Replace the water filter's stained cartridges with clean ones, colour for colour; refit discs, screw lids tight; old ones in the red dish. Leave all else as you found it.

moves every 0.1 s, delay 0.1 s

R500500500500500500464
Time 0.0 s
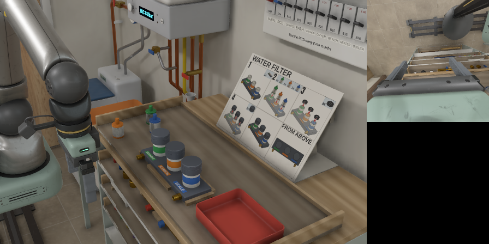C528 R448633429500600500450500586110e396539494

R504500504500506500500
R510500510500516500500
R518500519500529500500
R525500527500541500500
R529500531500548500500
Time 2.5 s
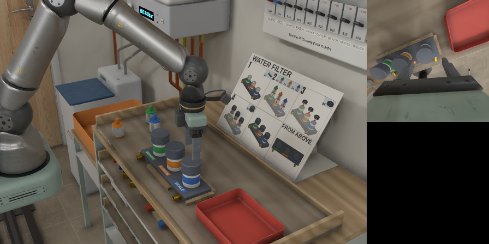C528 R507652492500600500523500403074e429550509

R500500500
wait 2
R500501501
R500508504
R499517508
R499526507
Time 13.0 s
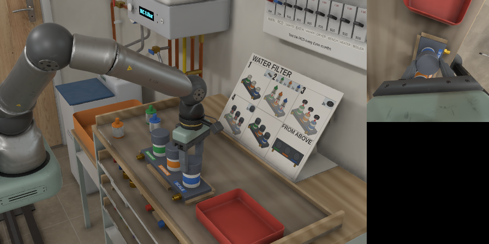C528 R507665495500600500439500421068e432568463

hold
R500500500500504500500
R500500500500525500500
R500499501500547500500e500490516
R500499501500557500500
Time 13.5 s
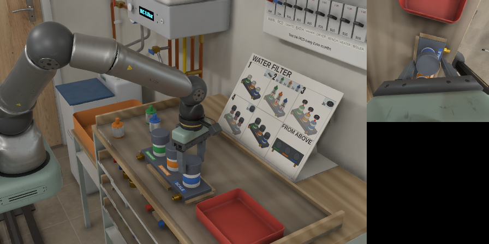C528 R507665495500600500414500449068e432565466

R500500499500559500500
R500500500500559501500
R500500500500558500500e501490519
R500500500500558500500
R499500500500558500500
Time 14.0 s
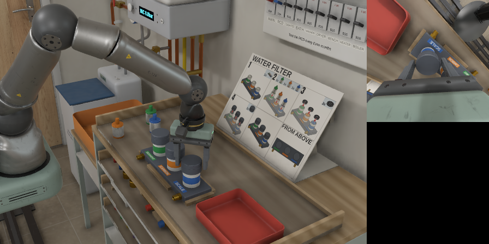C528 R507665495500600500411500545068e432559478

R500500500500559500500
R500500500500559500500e501494517
R500499500500559500500
R500500500500558500500
R500500500500558500500
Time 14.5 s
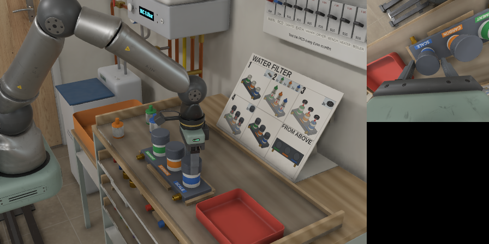C528 R507665495500600500503500600068e433555488

R500500500500559500500
R500500500500559500500e501498514
R500500500500558500500
R500500500500558500500
R500500501500559500500
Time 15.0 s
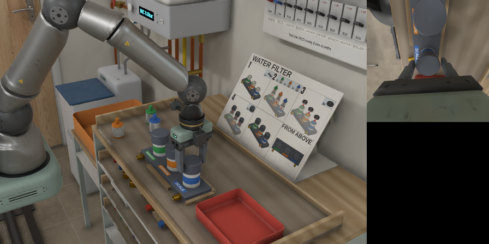C528 R507665495500600500591500541068e434554497

R500500500500559500500
R500500500500554500500e501499511
R500500500500533500500
R500500499500512500460
R500500500500502500460
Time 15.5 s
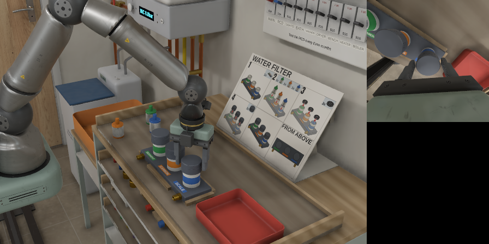C528 R507665495500600500591500458068e434554502

R500500501500499500460
hold
R500500500500500500460
R500500500500500500490
R500500500500496500490
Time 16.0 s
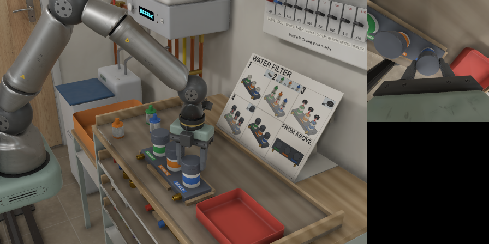C528 R507665495500600500591500458057e434554502

R500500500500475500490
R500500500500453500500
R500500500500443500500
R500500500500441500500
R500500500500441500500e498502482
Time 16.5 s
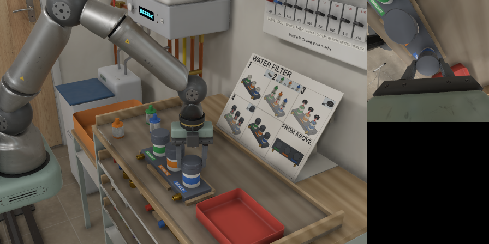C528 R507665495500600500596500527057e434554497

R500500500500442500500
R500500500500442500500
R500500500500441500500
R500500500500441500500e499504481
R500500500500441500500
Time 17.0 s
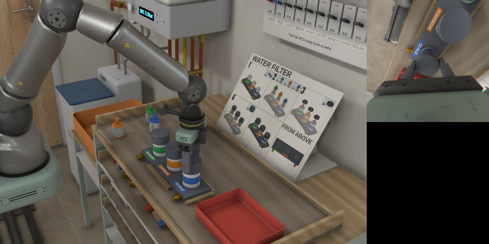C528 R507665495500600500518500598057e433556487

R500500500500441500500
R500500500500442500500
R500500500500442500500e499508480
R500500501500441500500
R500500501500441500500
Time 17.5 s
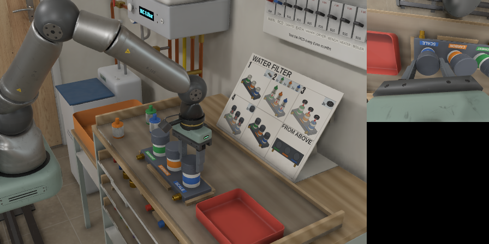C528 R507665495500600500419500559057e432559477

R500500501500441500500e500511478
R500500501500442500500
R500500501500441500500
R500500501500441500500
R500500501500445500500e500515479
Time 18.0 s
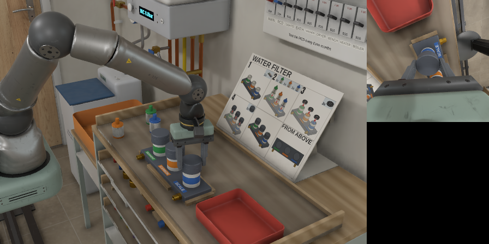C528 R507665495500600500412500452057e432565466

R500500501500466500500
hold
hold
hold
R499500500500500500510
